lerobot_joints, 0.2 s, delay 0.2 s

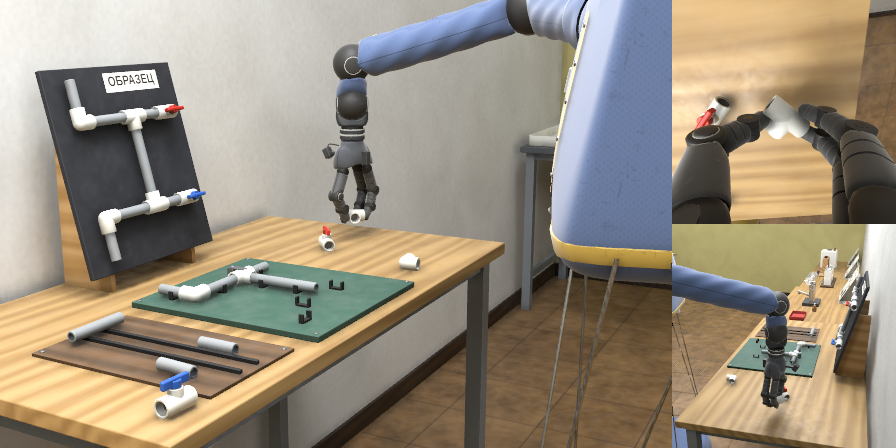R joints 109 73 -125 92 -73 4 -136, 670 -690 60, 0 0 -100, -42 -91 0, 36, tips 0 -30 176, 15 28 178, -15 30 178. Torso joints 762. Base. Camera 130 1412 514, 26 -94 -22, -96 -26 -1
{"j1.pos": 108.7, "j2.pos": 72.7, "j3.pos": -124.5, "j4.pos": 92.4, "j5.pos": -73.1, "j6.pos": 4.4, "j7.pos": -136.4, "grip.pos": 23, "thumb_x.pos": 0.0, "thumb_y.pos": -29.5, "thumb_z.pos": 175.6, "index_x.pos": 15.2, "index_y.pos": 27.6, "index_z.pos": 177.5, "middle_x.pos": -15.2, "middle_y.pos": 29.9, "middle_z.pos": 178.0, "t1.pos": 761.8, "forward.pos": 0.0, "left.pos": 0.0, "turn_left.pos": 0.0}

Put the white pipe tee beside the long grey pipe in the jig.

{"j1.pos": 110.6, "j2.pos": 71.3, "j3.pos": -122.9, "j4.pos": 104.3, "j5.pos": -75.8, "j6.pos": 2.5, "j7.pos": -102.6, "grip.pos": 13, "thumb_x.pos": 0.0, "thumb_y.pos": -15.5, "thumb_z.pos": 171.6, "index_x.pos": 15.2, "index_y.pos": 18.4, "index_z.pos": 174.7, "middle_x.pos": -15.2, "middle_y.pos": 15.9, "middle_z.pos": 174.0, "t1.pos": 758.4, "forward.pos": 0.0, "left.pos": 0.0, "turn_left.pos": 0.0}
